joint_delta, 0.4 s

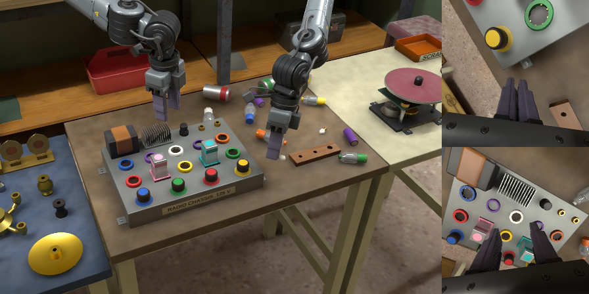R joints -29 20 -24 117 -28 -81 20, 190 -148 180, 0 0 -100, -62 79 0, 45. L joints 2 21 -46 83 -24 -47 119, 339 68 87, 20 -25 -95, -71 63 -32, 7. Torso joints 725. Base. Camera 1132 -442 880, -70 32 -64, 41 91 2

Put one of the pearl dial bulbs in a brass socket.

R520477467521505446512483 L483620384571644700265494 B500500500
